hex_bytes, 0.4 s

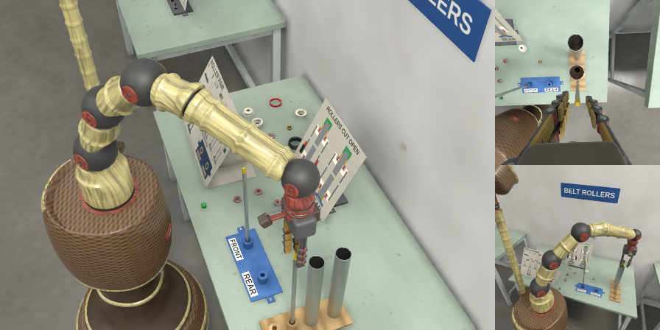R 83 1148 775, 0 100 1, 33 0 -94, 36. Base. Camera 1539, -2 73 68, 100 3 0

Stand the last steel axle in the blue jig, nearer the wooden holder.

7FC7FB976800800800DD3800800800
